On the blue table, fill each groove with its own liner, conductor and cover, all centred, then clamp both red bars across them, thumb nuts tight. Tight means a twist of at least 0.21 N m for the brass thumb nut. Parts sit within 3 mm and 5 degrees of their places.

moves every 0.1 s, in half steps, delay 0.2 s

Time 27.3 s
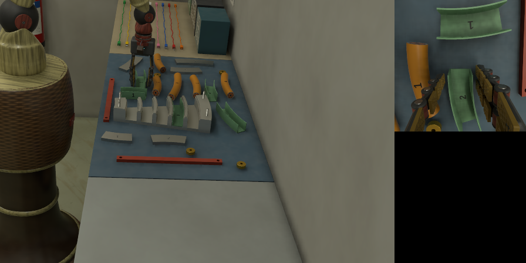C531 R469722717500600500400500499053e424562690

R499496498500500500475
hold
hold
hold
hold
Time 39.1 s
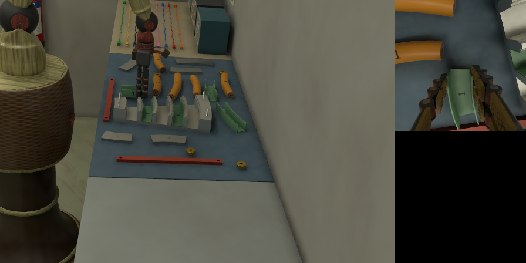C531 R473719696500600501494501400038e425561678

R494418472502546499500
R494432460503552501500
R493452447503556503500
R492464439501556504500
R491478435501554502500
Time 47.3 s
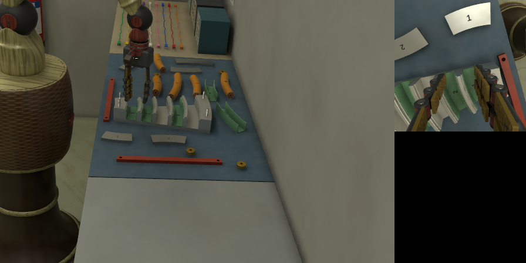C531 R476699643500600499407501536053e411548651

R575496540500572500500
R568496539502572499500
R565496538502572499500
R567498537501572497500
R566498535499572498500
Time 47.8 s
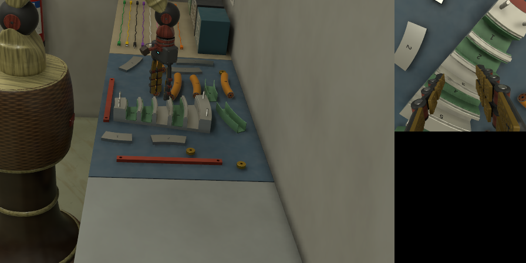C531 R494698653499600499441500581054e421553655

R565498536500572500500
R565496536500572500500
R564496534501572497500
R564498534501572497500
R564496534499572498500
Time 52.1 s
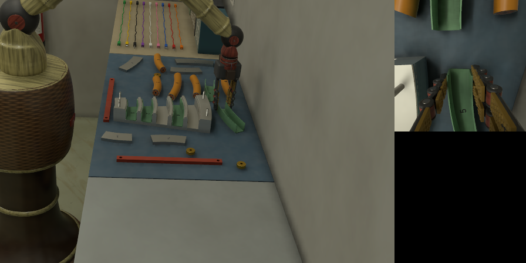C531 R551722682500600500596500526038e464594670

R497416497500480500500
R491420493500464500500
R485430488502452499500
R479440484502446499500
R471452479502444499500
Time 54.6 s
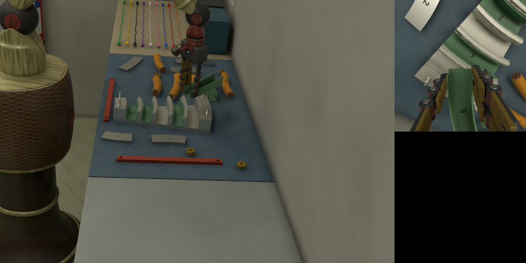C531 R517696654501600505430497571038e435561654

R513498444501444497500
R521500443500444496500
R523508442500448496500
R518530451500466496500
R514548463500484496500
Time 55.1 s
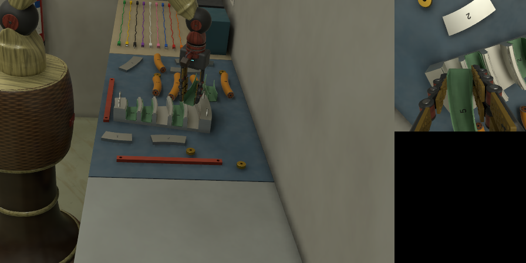C531 R519696640500600506405498530038e436563647

R504556482
R500544494
R498522501
R496504501500500500500
hold
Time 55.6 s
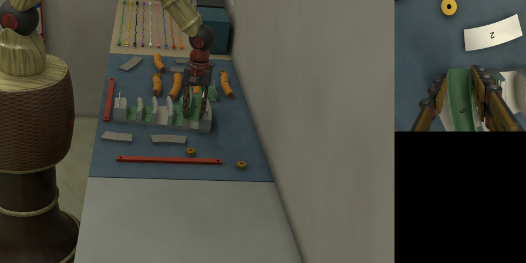C531 R522708632501600507401500514038e443570643

hold
hold
R498508501500496500500
R498516501500494500500
R496520501500494500500
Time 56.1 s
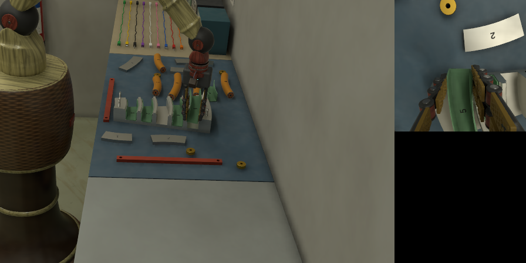C531 R522708633501600507401500514038e443570643

R498518501
R496524501498500501500
R498530501496500500500
R499532503492500501500
R499526503490500502500
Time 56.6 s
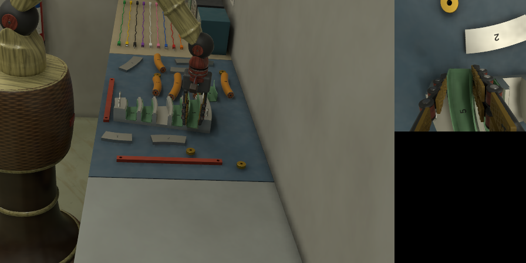C531 R522713633500600506401499511039e446573643

R499516503492500501500
R498508501494500500510
R497502499498500501509
R497500499
hold
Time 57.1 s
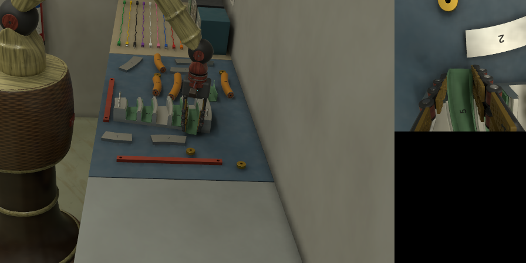C531 R522720633500600499401500511038e449576645

hold
hold
R495496493
R492496456499506498500
R490496422501512497500
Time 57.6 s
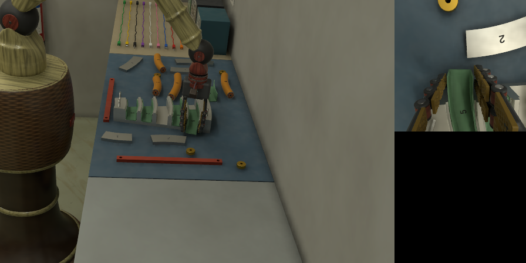C531 R522720633499600499401499511048e449577645

R500496436
R514498480
R519498523498496501500
R513496546498494501500
R507496553498490501500
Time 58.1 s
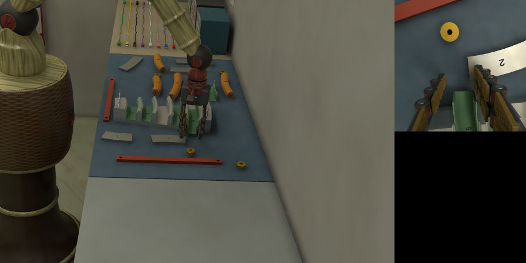C531 R523720622500600501401500516048e449578639

R505496554500490500500
R505496547502494499500
R502496529
R499496503
R496492489502500499500
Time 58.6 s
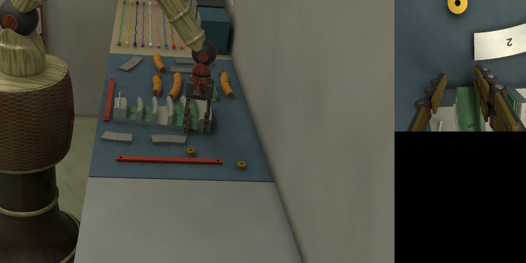C531 R525720633500600499400500509048e450578645

R496466489
R496438495
R493424498500502500500
R485436499
R489460500500502500500
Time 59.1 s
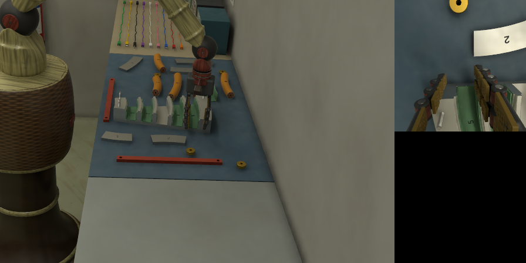C531 R525712633500600500400500509048e446572645

R496484500
hold
hold
hold
R498472511500508500500
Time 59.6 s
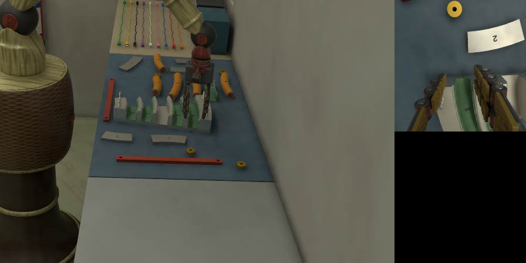C531 R524706633500600500400500510048e444570645

R502452527500522500500
R508452557500542500500
R509476582498560501500
R513492593499572503500
R512496589501574502500
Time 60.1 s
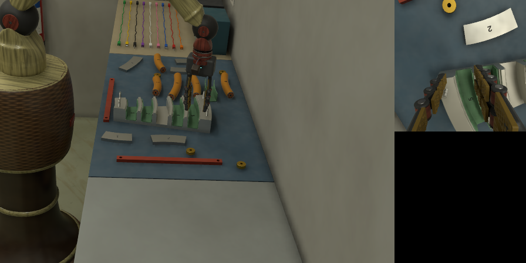C531 R525699638501600500403501525048e441567648

R512496583500574500500
R510494578500574500500
R509496576502574499500
R510496573502572499500
R510498573500572500500
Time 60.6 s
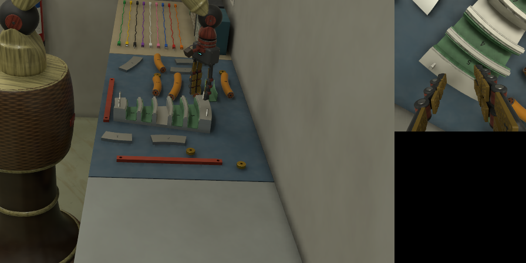C531 R528699661499600499437501578048e443568659

R509496571500574500500
R509498571500574500500
R509496569502574499500
R509496569502572499500
R509496569500572500500
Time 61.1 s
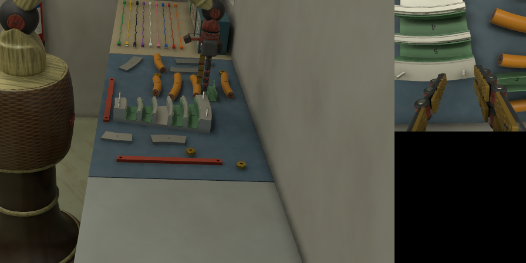C531 R531699680499600499496501600048e445570668

R509496571500574500500
R510498573500574500500
R510496573502574499500
R509498576500572500500
R510496578499572498500
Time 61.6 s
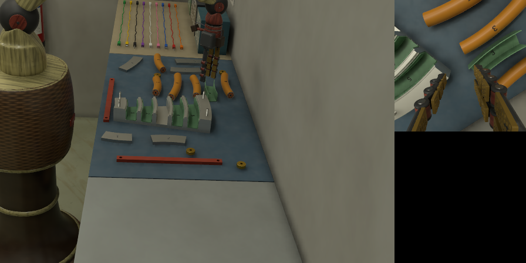C531 R534699698499600499557501582048e448574677

R511498581499572498500
R512502585501574497500
R510512584502572499500
R509532576502564499500
R509550563500550500500
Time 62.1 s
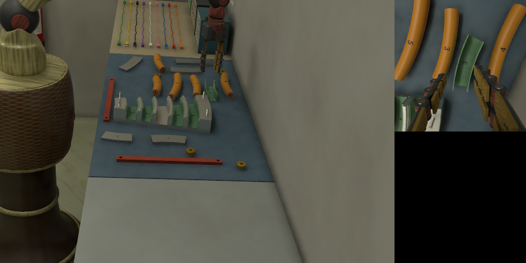C531 R538699719500600499595501531048e451580687

R503556537500530500500
R499548515
R498526501
hold
R497496497
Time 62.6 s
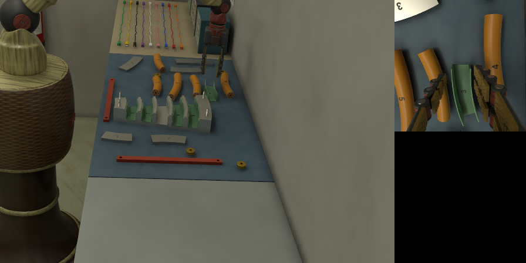C531 R540711733499600499600501495048e455591695

hold
hold
R499522492502502499500
R500544487501504497500
R498552488
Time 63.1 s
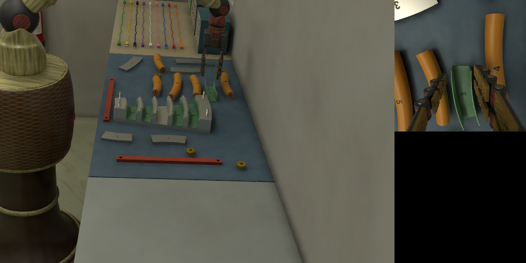C531 R540712733499600500600501495048e456592696

R500536496499500498480
R499518498
R495506498
R497496497502500499500
R497494497
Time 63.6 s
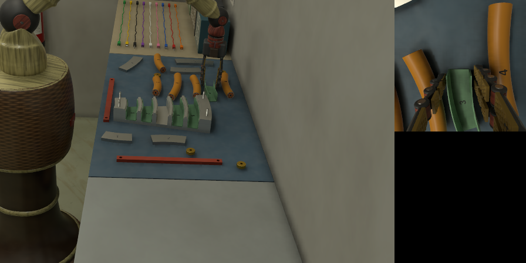C531 R540723732500600500600500494048e458597696

hold
hold
hold
hold
hold
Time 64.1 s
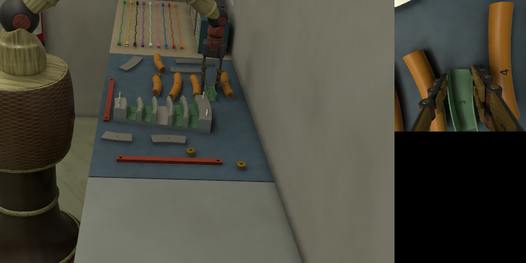C531 R540722731500600500600500494039e458596696

R497492499
R497466499
R497434497500496500500
R495406491500480500500
R489402483500462500500
R484412468502448499500
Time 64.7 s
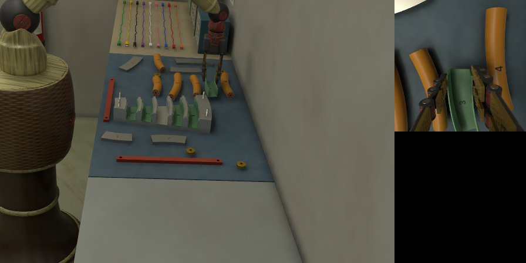C531 R540715731501600501600499496038e456593695

R478430453502444499500
R471452440501442502500
R469466435500444500500
R467480433500444500500
R467486433500444500500
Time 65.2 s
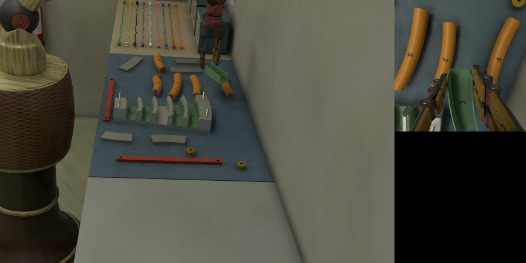C531 R535698721501600502591499541038e449578688

R467492435500442500500
R470494436500442500500
R470494436501442497500
R468496437501444497500
R469496439501444497500
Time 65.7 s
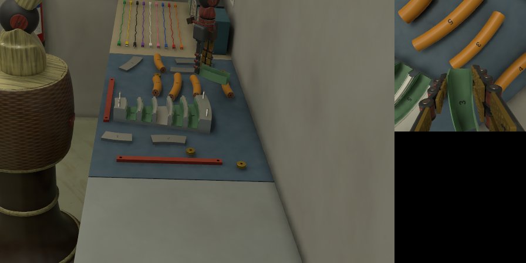C531 R528696705500600503560498580038e443570679

R469496439499442498500
R469496441499442498500
R471496440499444498500
R471494440501444497500
R471496438501442497500
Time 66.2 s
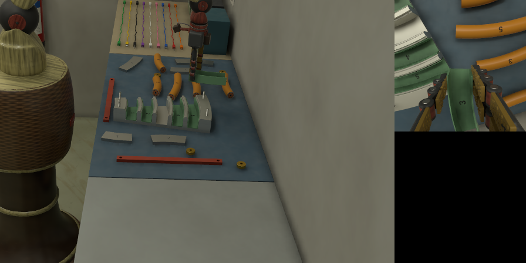C531 R520696690501600504514496599038e437564671

R469496439501442497500
R469496439499444498500
R471496438499444498500
R468498437499442498500
R469496435500442496500
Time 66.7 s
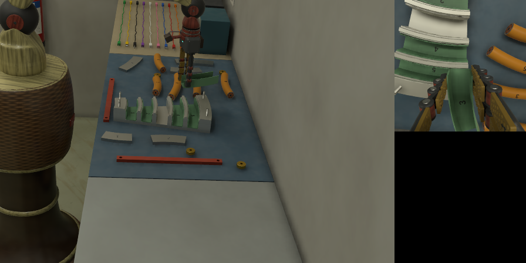C531 R513696675500600505464495593038e432560664

R467496435500444496500
R467494433500444496500
R466496432500442496500
R466496427500442496500
R464498426500444496500
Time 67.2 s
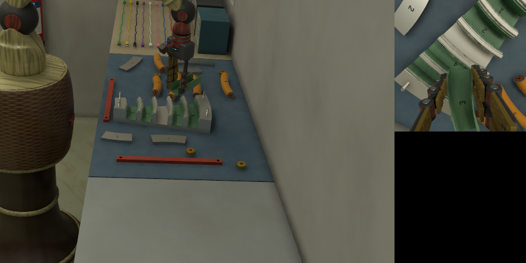C531 R505696657501600506420497560038e426557655

R462500420500444496500
R459508419499446496500
R466528432499462498500
R476548451499480498500
R486556475
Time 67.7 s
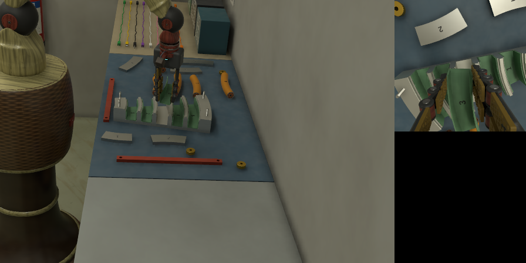C531 R496697639501600507402500521038e422555648

R495546491498498501500
R497524499
hold
R496496501
hold
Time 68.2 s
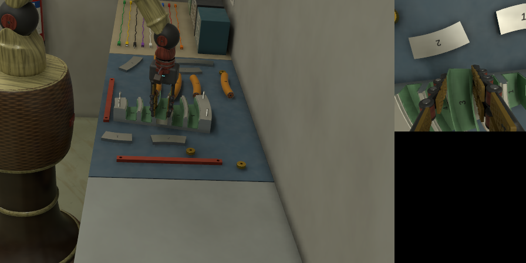C531 R495708634500600506401499515038e427560644

hold
hold
hold
R498498501
Re515494499
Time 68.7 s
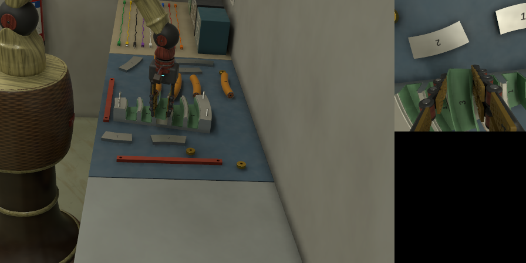C531 R494708635500600506401499516038e427560644

hold
hold
hold
hold
R497504503499496498500
R498514505499494498500
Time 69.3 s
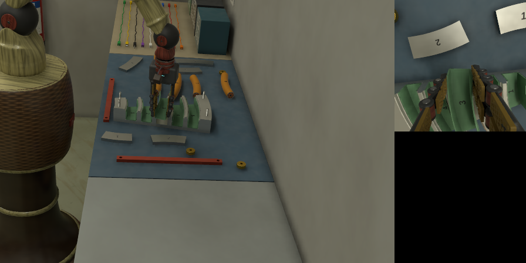C531 R494708635500600506401499516038e427560644

R497520503
R498520501
R497524499497500499500
R498528501496500500500
R496530501492500501500
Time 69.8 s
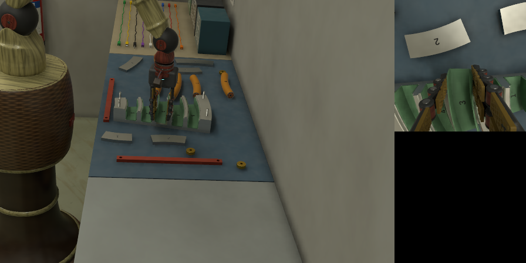C531 R494713635501600506401500513038e429562644

R499526503489500500500
R499518503
R498508501496500500510
R498500501498500501509
hold
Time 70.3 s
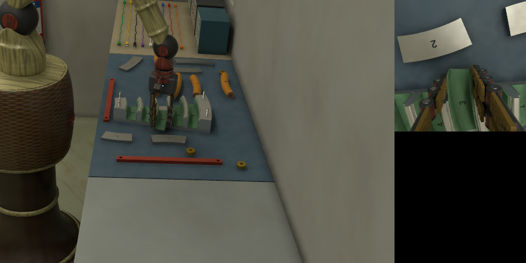C531 R494720636501600500401501513038e434565646

hold
R497500499
hold
R497496491
R490494457502506499500
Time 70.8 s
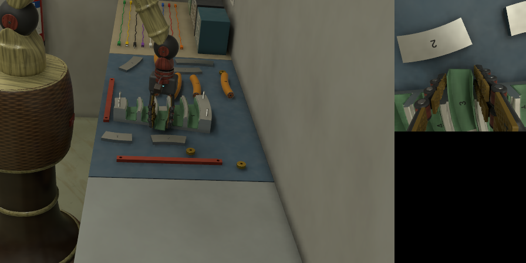C531 R494720636500600499401500513048e434566646

R487494424502512499500
R498496437
R515498477
R521498522498496501500
R515498546498492501500
